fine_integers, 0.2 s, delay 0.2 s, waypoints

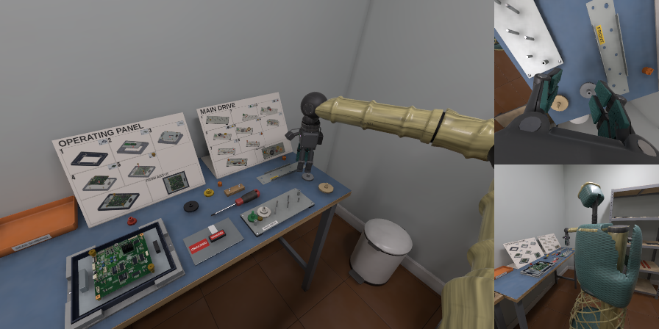R 727 -473 108, 0 1 -100, 89 -45 0, 60. Base. Head -20 35. Camera 133 -31 605, 77 -27 -58, -33 -94 0
72658,-47303,10760,-26714,-16409,-63,6015,0,0,0,-3410,6194

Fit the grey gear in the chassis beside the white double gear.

75002,-51737,9868,-26766,-16408,1,6014,0,0,3,-3407,6195
